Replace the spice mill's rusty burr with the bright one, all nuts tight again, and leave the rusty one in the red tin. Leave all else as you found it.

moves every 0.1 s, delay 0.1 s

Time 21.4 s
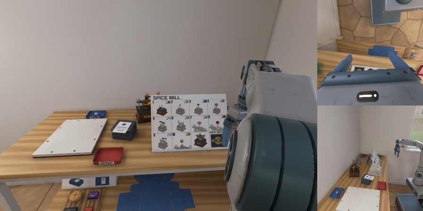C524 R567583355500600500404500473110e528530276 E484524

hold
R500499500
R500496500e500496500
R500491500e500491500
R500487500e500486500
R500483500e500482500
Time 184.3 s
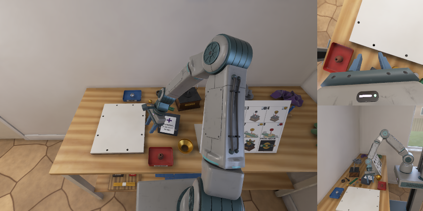C549 R482681367460590484464501593048e541555338 E497549

R470500569501533501500
R471500569501533500500
R471501568500533500500
R471502569501534500500
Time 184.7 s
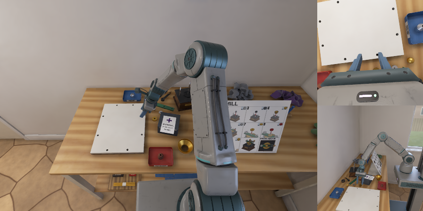C549 R470681394457590503509501600048e530560343 E497549

R472502569501534500500
R472502569501534499500e448530506
R473502569500533499500e446539505
R475504568501533500500
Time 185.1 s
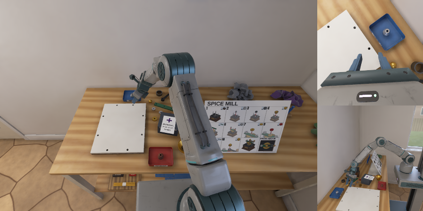C549 R459682422463590522553501585048e511570346 E497549

R477506561501530500500
R480508550501525499500
R487507530501515499500
hold
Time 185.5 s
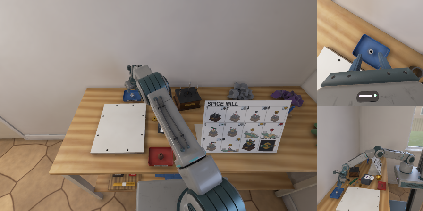C549 R450683444474590534581501559048e493591348 E497549

R501501502501502500500
hold
hold
hold
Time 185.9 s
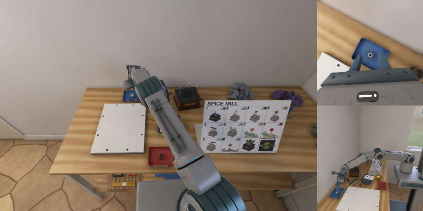C549 R449684445475590535583500557048e490596348 E497549

hold
R498512501
R497524503
R497532502
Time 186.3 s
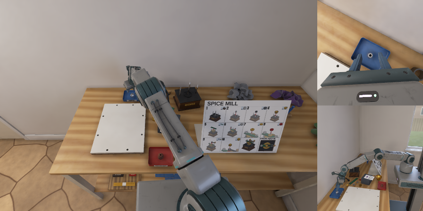C549 R449687446475590535582500557048e490597348 E497549

R499528502
R500521500
R501513501
R500506500
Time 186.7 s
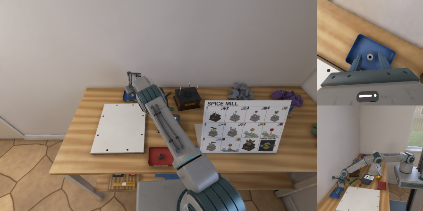C549 R448697446476590535582500557048e490607350 E497549

hold
hold
hold
hold
R500500500500500500460
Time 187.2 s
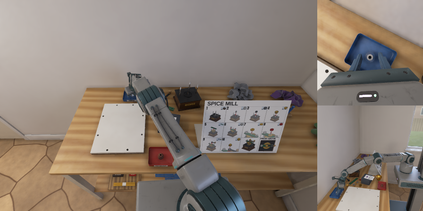C549 R448698446475590536582500557048e490608350 E497549

R500500500500500500460
R500500500500500500460
R501500500500500500490
R501500500500500500490
R500500500500500500490
R500500500
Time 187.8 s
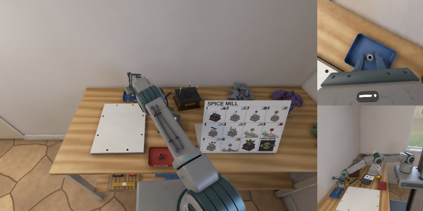C549 R448698446475590536582500557030e490608350 E497549

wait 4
R500485500
R502470499
R514455498501502500500
R530453495500505500500
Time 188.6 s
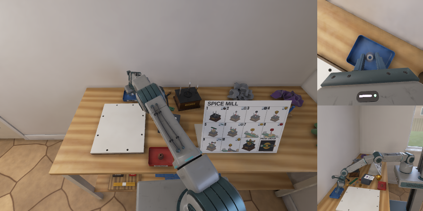C549 R448693446475590536582500557030e490603349 E497549

R546455494500507500500
R557462492500507500500
R564470491499507500500
R566473490499507500500
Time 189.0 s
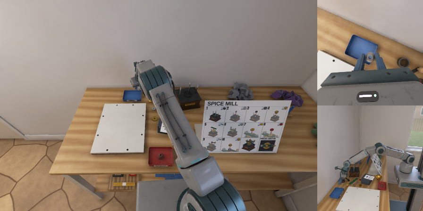C549 R465676444478590538587500550030e496581346 E497549

R567475490499507499500
R567476490500507499500
R567476491500507500500
R567476491500507500500
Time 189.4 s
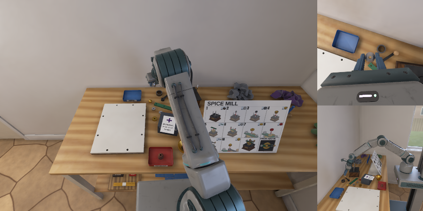C549 R491665440482590540591500541030e509565342 E497549

R568476491500507500500e534476490
R567477490500508500500e533479489
R567477491499508500500e531482489
R566478491499507500500
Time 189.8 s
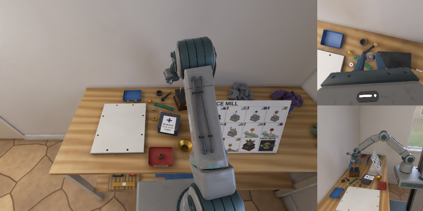C549 R519656437486590542595500531030e522555338 E497549

R561483492500506499500
R552489492500505500500
R531495495500503500500
R512498498
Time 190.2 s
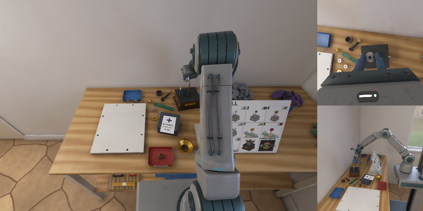C549 R543649433490590542597500523030e533550334 E497549

hold
hold
hold
R501506500
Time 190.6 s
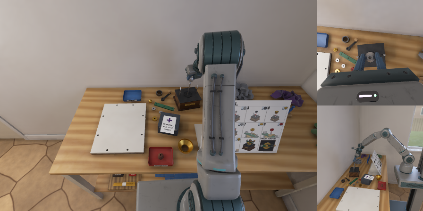C549 R546648433491590542598500522030e534550334 E497549

R501511501
R500513501
R500510501
hold
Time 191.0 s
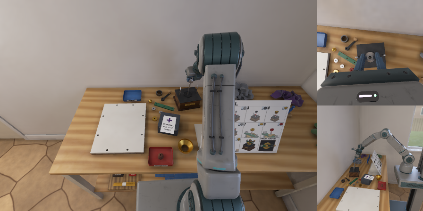C549 R546652433491590542598500522030e535551335 E497549

R500503500500501500500
R500500500
hold
hold
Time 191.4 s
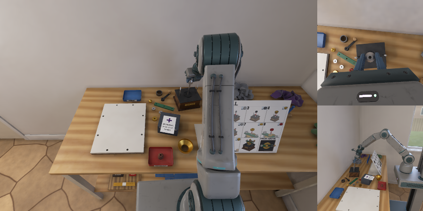C549 R546654433491590542598500521030e535552336 E497549

R501514500
R501528500
R501538500
R501537500
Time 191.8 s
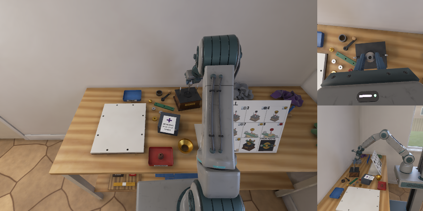C549 R546659433491590542598500521030e536554338 E497549

R501536500
R501536500
R501528500
R501518500
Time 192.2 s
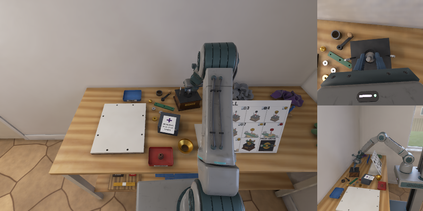C549 R546674433491590542598500521030e539562343 E497549

R501508500
hold
hold
R501500500500500500518
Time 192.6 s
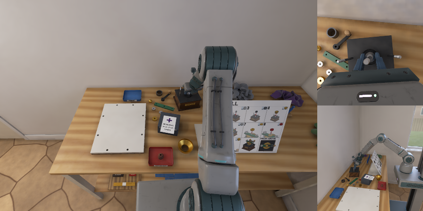C549 R547679433491590542598500521030e540564345 E497549

hold
hold
hold
hold
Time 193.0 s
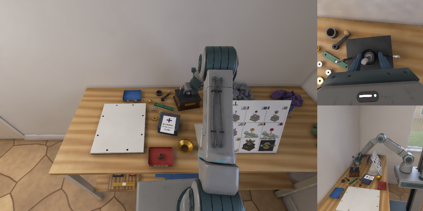C549 R547679433491590542598500521048e540565345 E497549

hold
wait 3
R499500501
hold
R499500500
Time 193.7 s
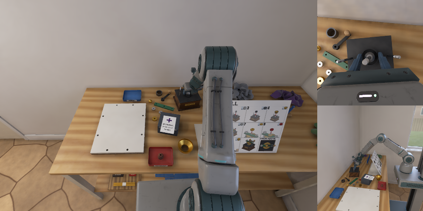C549 R546679433491590542598500521048e540565345 E497549

hold
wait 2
R500485500
R500470500
R500456500
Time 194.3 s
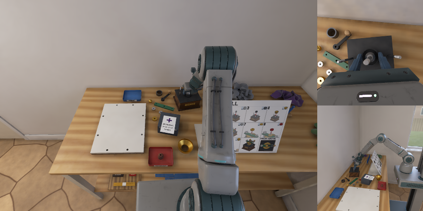C549 R546678433491590542598500521048e539564344 E497549

R500454499
R500451500
R497453501500499500500e493480483
R481465508500494500500e492489491
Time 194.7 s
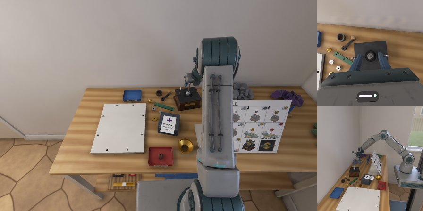C549 R546659433491590542598500521048e535554338 E497549

R463481516500489500503e489502502
R450504521500486500500
R447519523500485500505
R447529522500485500500
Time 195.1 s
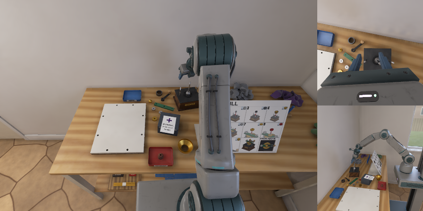C549 R534650438486590541594500533051e531554338 E497549

R449532523500485500505
R450537521500485500500
R454540520501485500503
R459546517501485500500
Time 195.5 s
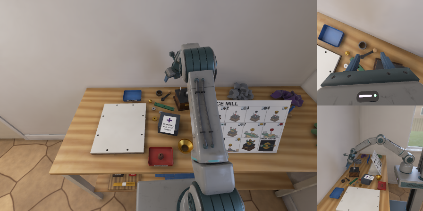C549 R513663447477590536585500552061e525568348 E497549

R466549514501485500500
R477549510500487501500
R487543506500489501500
R496527502
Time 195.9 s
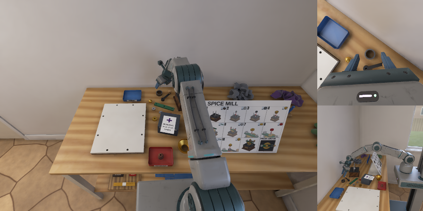C549 R498683453471590531573500569064e522589356 E497549

R499510500501498500500
R500500500
hold
hold
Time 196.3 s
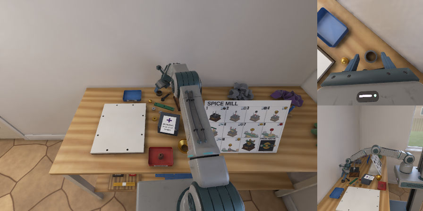C549 R497690453469590530569500573064e523595358 E497549

hold
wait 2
R501499500
hold
hold
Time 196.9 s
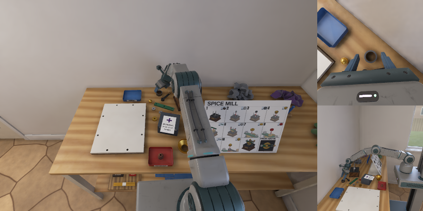C549 R497690453469590530569500573064e523595358 E497549

hold
R500514500
R500526500
R500528500
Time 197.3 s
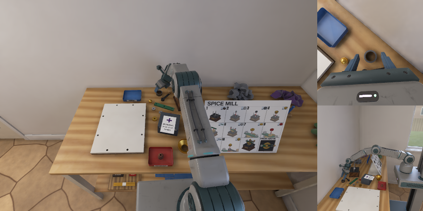C549 R497691453469590530569500573064e523596358 E497549

R500518500
R500508500
hold
hold
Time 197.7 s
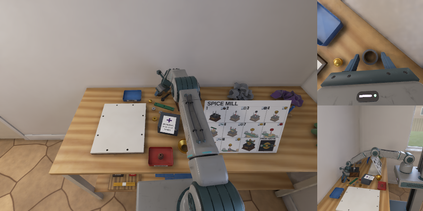C549 R497699453469590530569500573064e523602359 E497549

hold
R500500499500500500460
R500500500500500500460
R500500500500500500460
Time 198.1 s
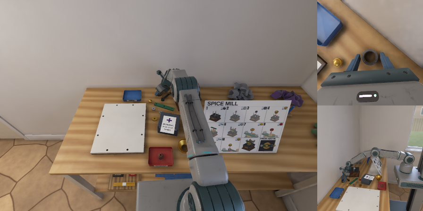C549 R497699453469590530569500573046e523603359 E497549

R500500500500500500490
R500500500500500500490
R500500500500500500490
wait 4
R500494500
R500485499
R503465499500505500500
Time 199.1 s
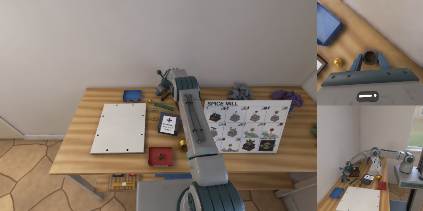C549 R497698453469590530569500573046e523602359 E497549

R507447497500510500500
R514435495500514500500
R522435490500515500500
R533440486499515500500
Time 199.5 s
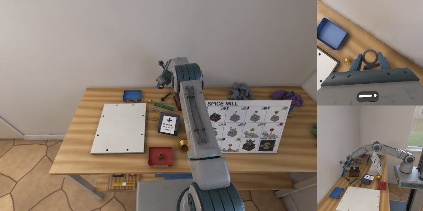C549 R501677452473590535579500562046e522585355 E497549

R542446482499515500500
R550454479499515500500
R555462477500515500500
R560469475500515500500e519464475
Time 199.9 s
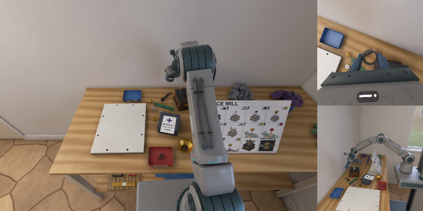C549 R518656445481590539590500544046e524564345 E497549

R561474474499515500500e520469477
R556485476499514500500
R546496480499512500500
R527503488
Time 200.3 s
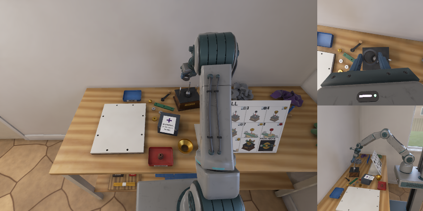C549 R541648435489590542597500525046e532551336 E497549

R511501496500503499500
hold
hold
hold
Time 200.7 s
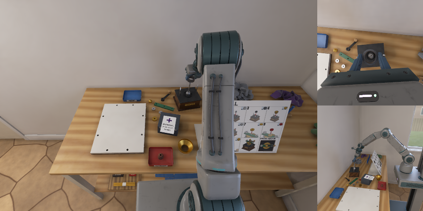C549 R546648433491590542598500521046e534550334 E497549

R501515499
R500529499
R500539499
R500537500
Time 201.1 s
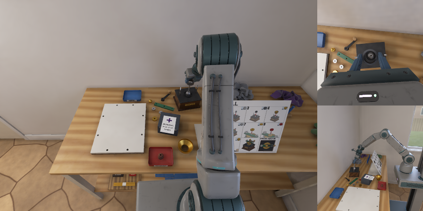C549 R546656433491590542598500521046e534552336 E497549

R500537500
R500537500
R500534500
R500527500
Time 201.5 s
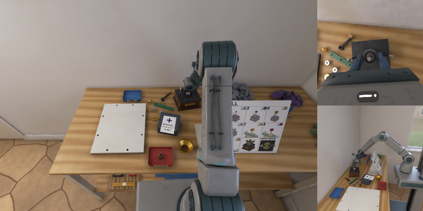C549 R546671433491590542598500521046e537559342 E497549

R500519500
R500514500
R500508500
hold
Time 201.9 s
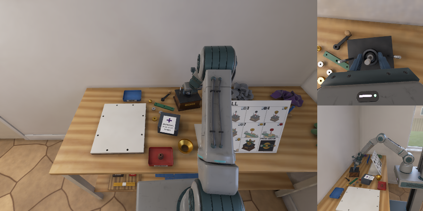C549 R546679433491590542598500521046e539564345 E497549

hold
R500501499500500500518
hold
hold
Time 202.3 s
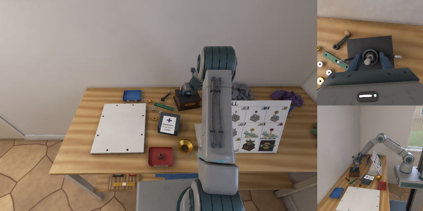C549 R546679433491590542598500521064e539565345 E497549

hold
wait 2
R500485500
R500469500
R500456500
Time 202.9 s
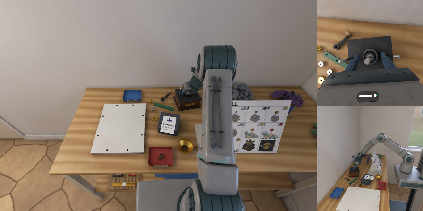C549 R546676433491590542598500521064e539564344 E497549

R500454499
R500452500
R500449500499498500500e495479482
R499442499498493500500
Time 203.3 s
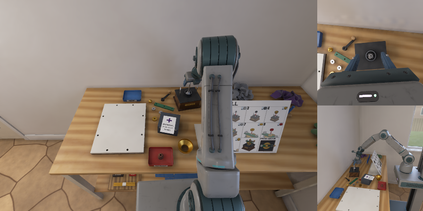C549 R546657433491590542598500521064e535554338 E497549

R499434498497487499500
R499430495496483499500
R498430491495482498500
R497434481495482498500
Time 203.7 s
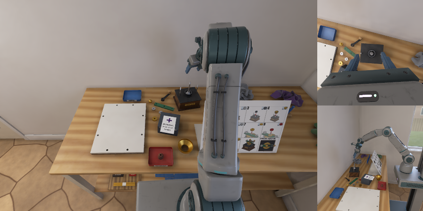C549 R546630432485592536592500538064e535546330 E497549

R494439469496482498504
R492448454496482498500
R490460442496482497505
R489474434496482497500
